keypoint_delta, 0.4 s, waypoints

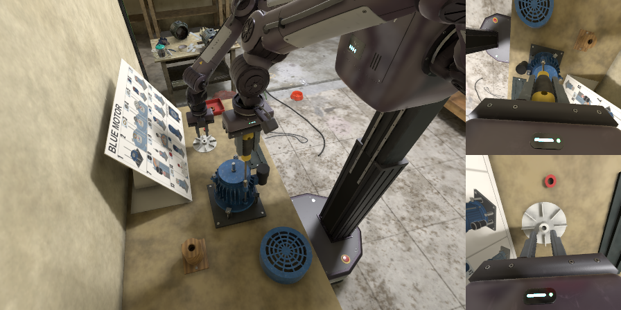R -158 756 796, -1 100 -1, 97 1 23, 26. L 23 463 431, -1 100 -1, -93 -1 -37, 32. Base. Camera 821, -2 75 66, 100 3 0

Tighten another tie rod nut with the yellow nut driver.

R500500500 L499503498527500520471499478
